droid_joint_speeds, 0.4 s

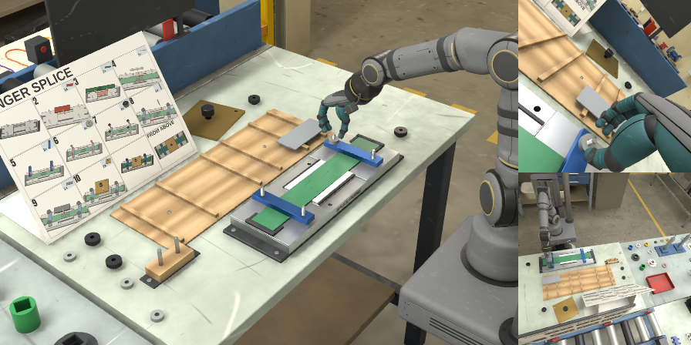R joints 44 2 35 118 0 23 -2, 493 -51 70, 0 0 -100, 99 -12 0, 28, tips 13 19 104, 20 60 105, 5 60 106. Torso joints 427. Base. Camera -285 1113 953, 53 -62 -58, -77 -64 -2

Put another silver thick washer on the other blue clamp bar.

[0.00, -0.04, -0.01, -0.05, 0.05, 0.08, -0.04, 0.65, 0.000, 0.000, 0.000, 0.000, 0.000, 0.000, 0.000, 0.000, 0.000, 0.000, 0.000, 0.000, 0.000]
